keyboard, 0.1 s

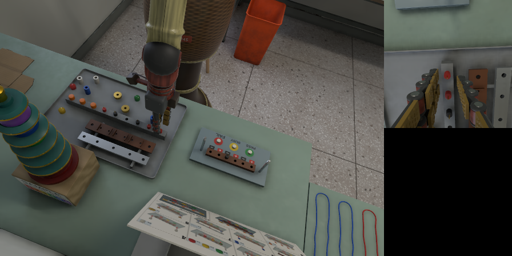R -14 664 421, 0 100 1, -34 1 -94, 28. Base. Camera 743, 11 84 53, 99 -13 0

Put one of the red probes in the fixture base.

> d1 f3
